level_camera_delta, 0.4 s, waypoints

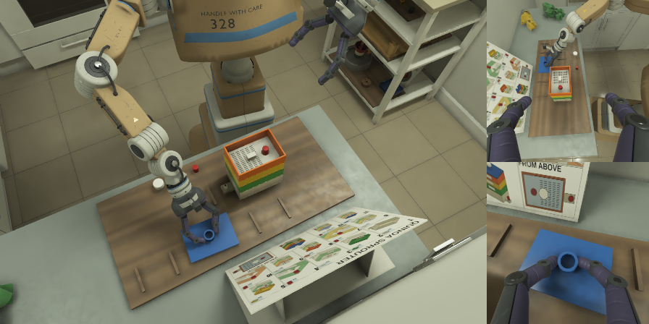R -106 950 308, 41 74 -53, -79 0 -61, 27, tips 0 -22 147, 0 22 147. L 142 585 594, -60 75 -28, -43 0 90, 112, tips 0 65 146, 0 -64 147. Base. Camera 988, -1 87 49, 100 1 0

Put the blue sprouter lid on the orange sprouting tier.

R500487499500500500483t500508497i500486496 L500500500500500500501i500500500 B500500500
